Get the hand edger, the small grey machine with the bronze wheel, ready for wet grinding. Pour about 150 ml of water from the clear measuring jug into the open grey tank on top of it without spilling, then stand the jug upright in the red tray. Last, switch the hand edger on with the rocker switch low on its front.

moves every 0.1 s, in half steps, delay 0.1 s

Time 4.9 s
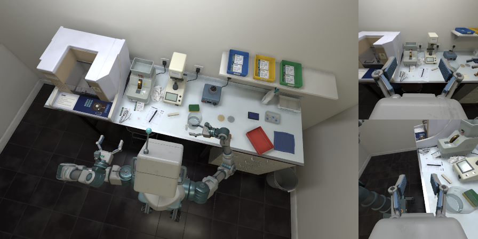C567 R543803360413540530535505594053e614841297 L426740324523507597597502476096e353785285

R533584517497530482493
R534584519499530482500
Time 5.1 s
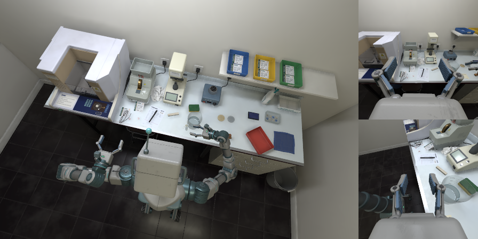C567 R546813362420546539545504589046e616843290 L426740324523507597597502476096e353785285

R533582517499528482494
R531574515497526482500
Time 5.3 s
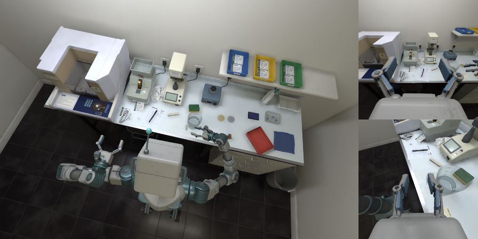C567 R550822364428551547555500584040e618845285 L426740324523507597597502476096e353785285

R526564512498524486500e500516467
R520548509500518490500
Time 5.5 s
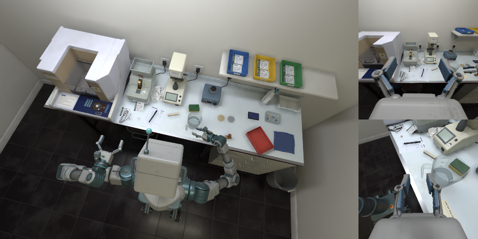C567 R553830366435555553562498578040e618847281 L426740324523507597597502476096e353785285

R513532504499512492500
R508514501
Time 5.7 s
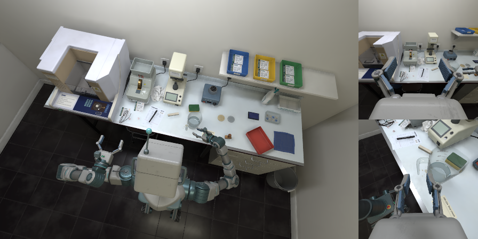C567 R554834367439557556566496575040e618848279 L427740324523507597597502477096e353785285

R504502499500502498497
hold
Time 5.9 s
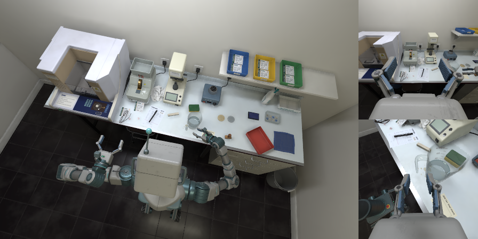C567 R555834367440558556566496575039e618848278 L426740324523507597597502477096e353785285

hold
hold
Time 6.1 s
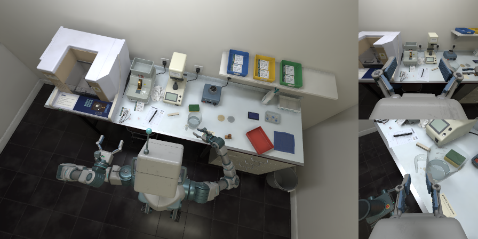C567 R555834367440558556566496575037e618847279 L426740324523507597597502477096e353785285

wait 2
R500496498
R499494496
hold
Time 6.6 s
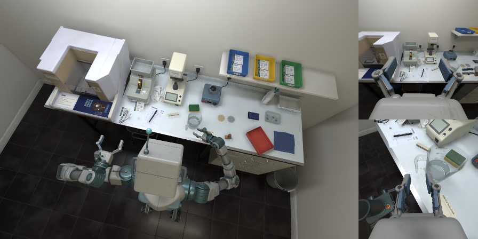C567 R554834367440558556566496575037e618847279 L426740324523507597597502477096e353785285

hold
hold
R492508503
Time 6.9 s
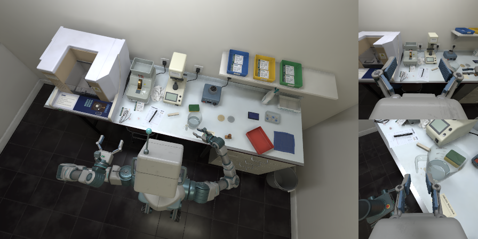C567 R554834367440558556566496575037e618847279 L426740324523507597597502477096e353785285

R482522511500502500500
R469538520500504500500
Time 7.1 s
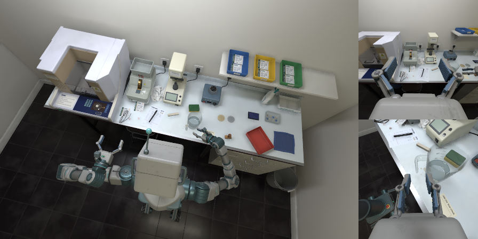C567 R553835368440558556566496575037e617849280 L427740324523507597597502477096e353785285

R460548525500504500500
R456552526500504500500
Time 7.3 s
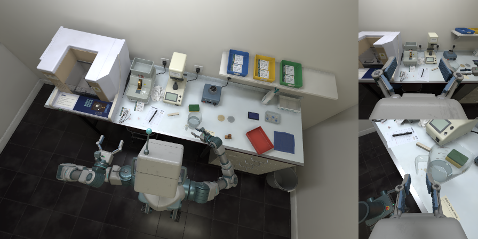C567 R549840370441558557568496574037e613852281 L427740324523507597597502477096e353785285

R456552528502506500500
R462546527
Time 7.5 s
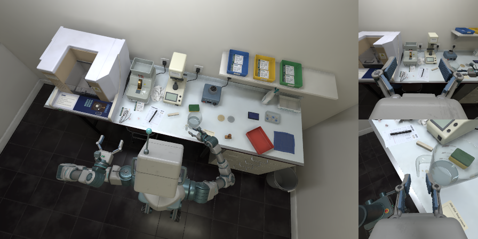C567 R544846373442558558569496573037e609856283 L426740324523507597597502477096e353785285

R468536524500502500500
R474530525
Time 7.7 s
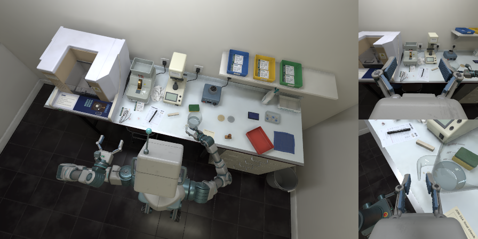C567 R540851377443558559569496572037e606858285 L426740324523507597597502477096e353785285

R474526527
R477522522
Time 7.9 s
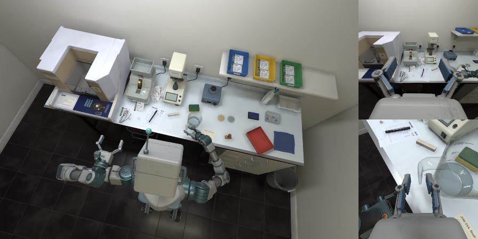C567 R537855380443558558570496572037e603860287 L426740324523507597597502477096e353785285

R485516517
R493508509
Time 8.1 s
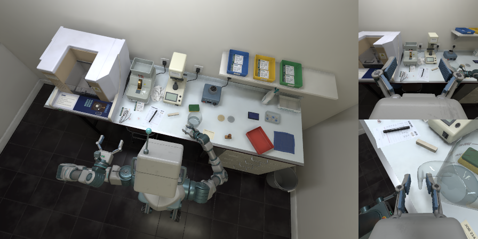C567 R534858382443558558570496572037e601861288 L426740324523507597597502477096e353785285

R501500504
R504496499
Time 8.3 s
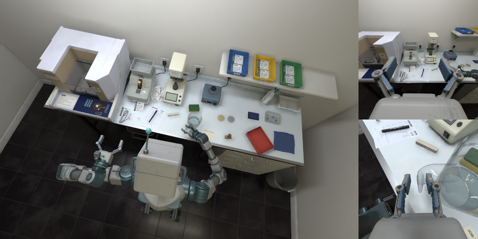C567 R534858383443558559570496572037e600861289 L426740324523507597597502477096e353785285

hold
R504496497500500500463
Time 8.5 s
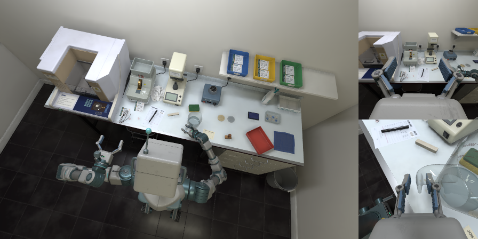C567 R534858383443558559570496572037e600861289 L426740324523507597597502476096e353785285

hold
hold
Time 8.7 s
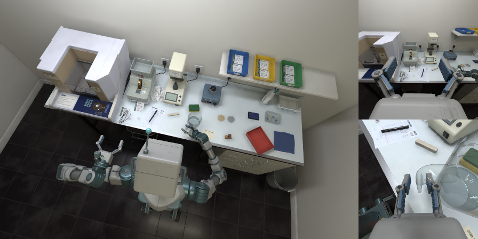C567 R534858383443558559570496572033e601861289 L426740324523507597597502477096e353785285

hold
hold
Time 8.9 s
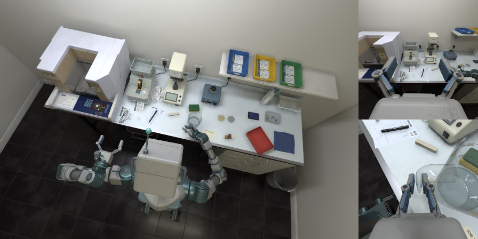C567 R534858384443558559570496572009e601861289 L426740324523507597597502477096e353785285

hold
R500494498
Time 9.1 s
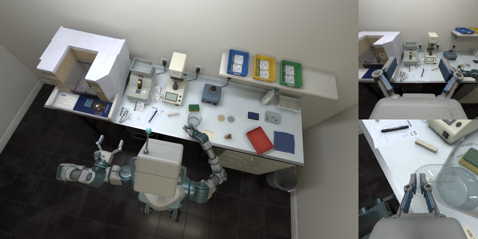C567 R534858383443558559570496572008e601861289 L426740324523507597597502477096e353785285

R500482498
R499466496502500500500
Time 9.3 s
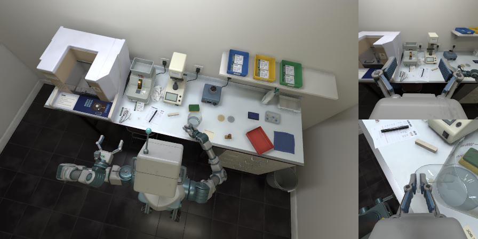C567 R534858383443558558570496572008e601860289 L426740324523507597597502477096e353785285

R501446496
R502428489505500495500
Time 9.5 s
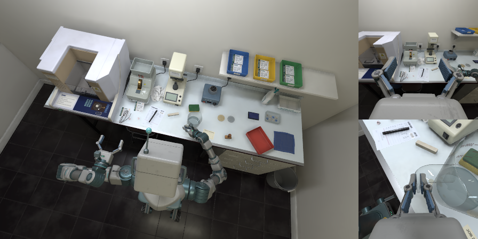C567 R534854383443558558570497572008e601859291 L426740324523507597597502477096e353785285

R498418478e504480526
R494416465e506482523
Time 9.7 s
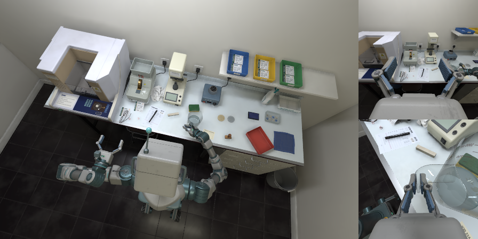C567 R534847382443558559570496571008e602856294 L426740324523507597597502477096e353785285

R490416457
R490412453
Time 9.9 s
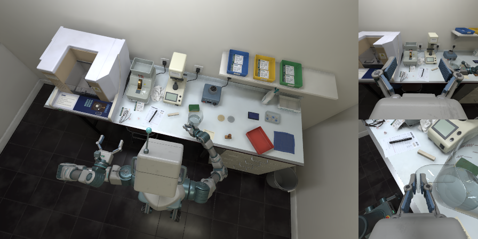C567 R533838378444558559570496571008e602854297 L426740324523507597597502477096e353785285

R491412451
R492414453
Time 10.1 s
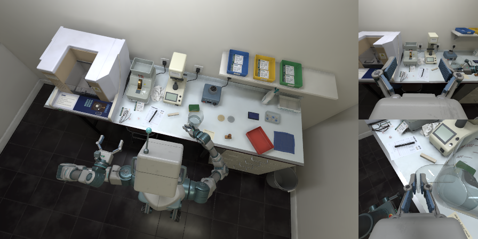C567 R532829373444558559570496571008e604850301 L426740324523507597597502477096e353785285

R490422457
R492432463
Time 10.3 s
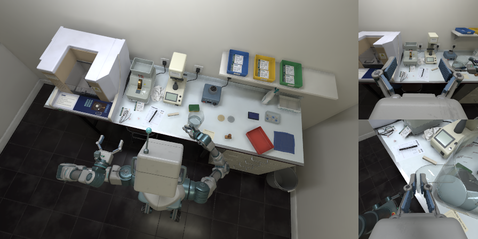C567 R531820369444558559570496571008e604846305 L426740324523507597597502477096e353785285

R495448472
R499464480
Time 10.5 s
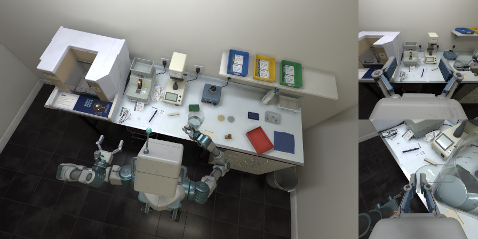C567 R530814365444558559570496571008e604843308 L426740324523507597597502477096e353785285

R500480488
hold
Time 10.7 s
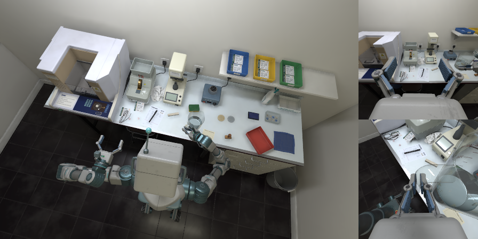C567 R530811364444558559570496571008e604842309 L426740324523507597597502477096e353785285

hold
R502494498504500497500
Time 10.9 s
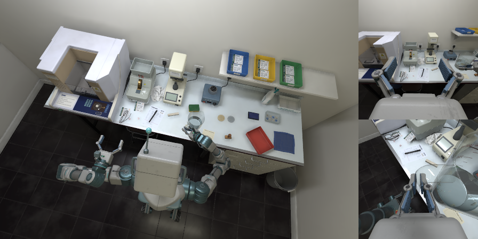C567 R530811364443558559570496571008e604842309 L426740324523507597597502476096e353785285

B500501501
B502506504
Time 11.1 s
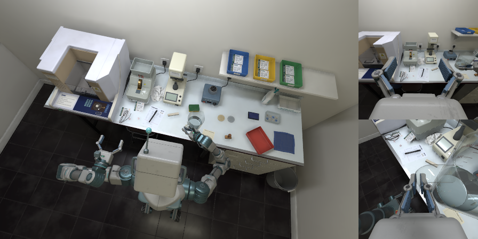C567 R530811364443558559570496571008e604842309 L426740324523507597597502477096e353785285

R501496496 B505514511
B509523520
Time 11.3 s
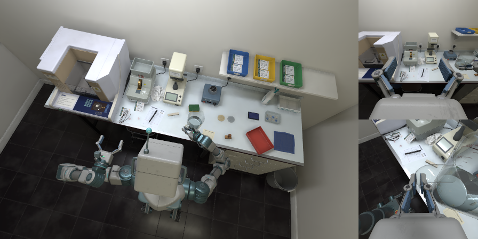C567 R529811365443557559569496572008e601842312 L426739324522507597597502477096e350785284

B512533529
B515542536
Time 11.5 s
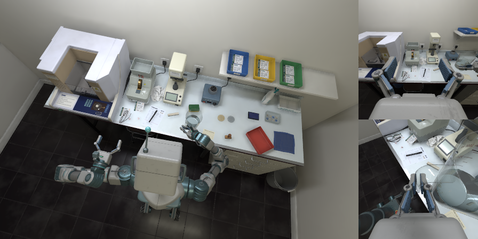C567 R521811369441557557567496574008e593842321 L420739324519507598598503481096e343786284

B518549542
B520554547
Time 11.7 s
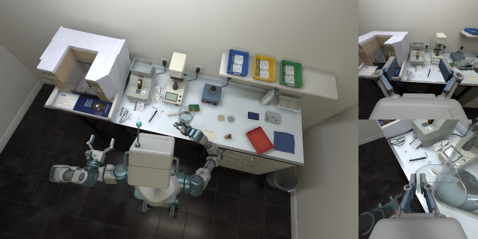C567 R505812376437557553562496578008e578841333 L407739326513507599599502487096e332787282

R495494497505500495500 B521559551
B521561553
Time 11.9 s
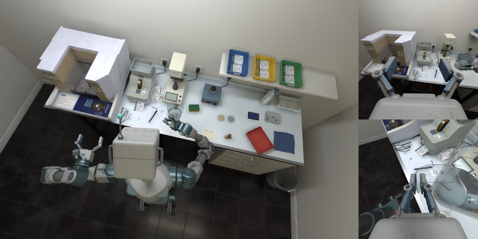C567 R484812384434558548556496583008e561841347 L389740327506507600600502494096e320786276

B521562555
B521562555
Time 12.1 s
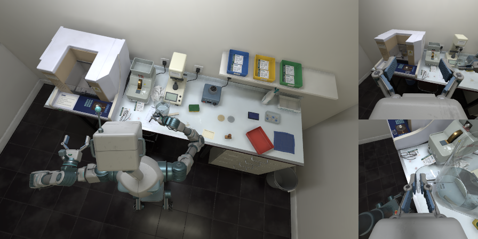C567 R461812390430558543549495587008e542841359 L372740325497507600600502502096e307786267

B521561553
B521558551
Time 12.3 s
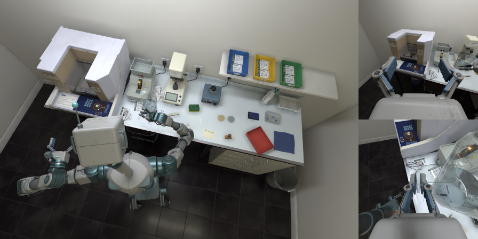C567 R438811395427558537541495591008e522842370 L355740322489507599599502511096e296785258

B519553547
B517547541
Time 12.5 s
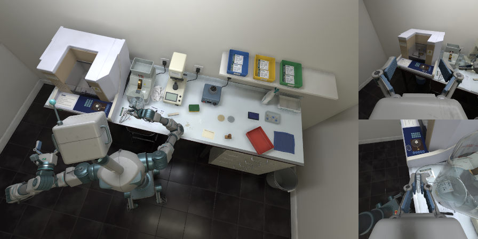C567 R416812397425558531534495594008e504842379 L338740318481507598598502519096e286785250

B514540535
B512532528
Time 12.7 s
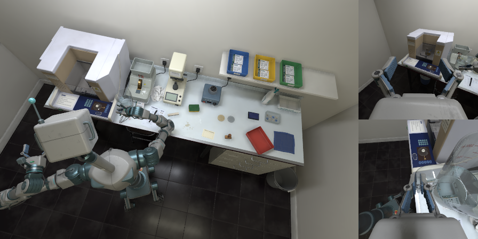C567 R399812398423558526529495596008e489842384 L325740314476507597597501524096e279785243

B508522520
B505512511
